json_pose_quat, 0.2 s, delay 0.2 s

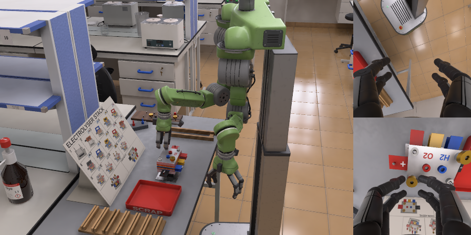R 387 24 122, 7 0 -100, 8 100 1, 26, tips 18 -21 147, 18 21 147, -18 20 146, -18 -21 146. L 113 348 131, 0 0 -100, -83 56 0, 93, tips 18 54 147, 18 -54 147, -18 -55 146, -18 55 147. Base. Camera 180 1517 1076, 8 -88 -48, -100 -8 -4
{"right": {"position": [0.387, 0.024, 0.122], "rotation": [0.034, 0.041, 0.999, 0.003], "gripper": 0.026, "thumb": [0.018, -0.021, 0.147], "index": [0.018, 0.021, 0.147], "middle": [-0.018, 0.020, 0.146], "ring": [-0.018, -0.021, 0.146]}, "left": {"position": [0.113, 0.348, 0.131], "rotation": [0.001, 0.470, -0.882, 0.000], "gripper": 0.093, "thumb": [0.018, 0.054, 0.147], "index": [0.018, -0.054, 0.147], "middle": [-0.018, -0.055, 0.146], "ring": [-0.018, 0.055, 0.147]}, "base": [0.000, 0.000, 0.000]}

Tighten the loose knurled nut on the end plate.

{"right": {"position": [0.383, 0.033, 0.121], "rotation": [0.031, -0.431, 0.902, 0.015], "thumb": [0.018, -0.022, 0.147], "index": [0.018, 0.021, 0.146], "middle": [-0.018, 0.021, 0.147]}, "left": {"position": [0.113, 0.347, 0.131], "index": [0.018, -0.055, 0.147], "ring": [-0.018, 0.055, 0.146]}}
